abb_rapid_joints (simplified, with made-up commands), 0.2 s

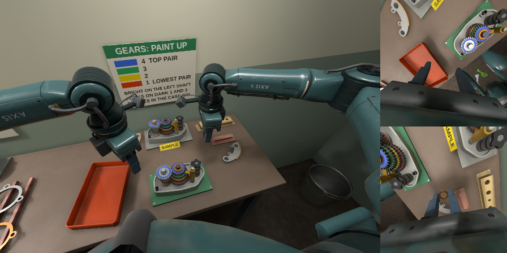R joints 87 44 -92 105 -93 87 -21, 450 -178 99, 0 0 -100, 99 -15 0, 22. L joints 90 30 -87 114 -89 93 27, 380 68 149, 2 0 -100, -84 -54 -1, 60. Torso joints 351. Base. Camera 109 -22 496, 70 -20 -69, -27 -96 0
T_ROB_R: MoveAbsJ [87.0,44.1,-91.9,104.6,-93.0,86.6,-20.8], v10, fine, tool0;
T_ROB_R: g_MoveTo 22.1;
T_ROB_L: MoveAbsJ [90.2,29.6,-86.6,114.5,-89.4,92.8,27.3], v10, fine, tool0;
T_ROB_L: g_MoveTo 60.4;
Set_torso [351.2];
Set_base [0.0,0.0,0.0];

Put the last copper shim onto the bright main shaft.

T_ROB_R: MoveAbsJ [88.3,39.4,-90.5,108.5,-91.5,88.7,-12.4], v300, fine, tool0;
T_ROB_R: g_MoveTo 0.0;
T_ROB_L: MoveAbsJ [90.9,37.9,-85.3,116.1,-87.9,94.2,20.7], v300, fine, tool0;
Set_base [-0.1,0.1,0.0];
